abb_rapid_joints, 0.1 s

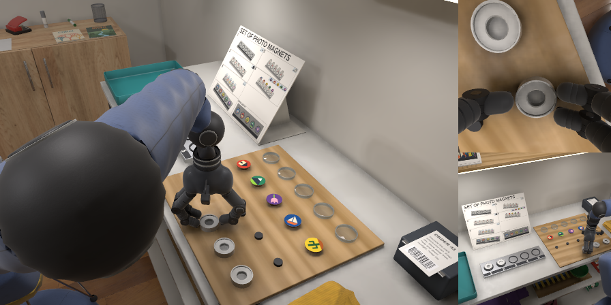R joints 144 47 -130 130 -70 27 16, 573 -282 26, 1 0 -100, -86 51 0, 44, tips 0 -34 159, 15 32 160, -15 32 161. Torso joints 372. Base. Camera 338 -868 672, 36 74 -57, 90 -44 0
MoveAbsJ [143.8,47.4,-130.4,130.3,-70.1,26.9,15.6], vmax, fine, tool0;
g_MoveTo 43.8;
Set_thumb [0.0,-33.9,159.0];
Set_index [15.2,32.4,160.2];
Set_middle [-15.2,32.4,160.7];
Set_torso [371.9];
Set_base [0.0,0.0,0.0];

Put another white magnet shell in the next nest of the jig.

g_MoveTo 41.0;
Set_thumb [0.0,-33.6,159.0];
Set_index [15.2,28.4,160.2];
Set_middle [-15.2,27.4,160.7];
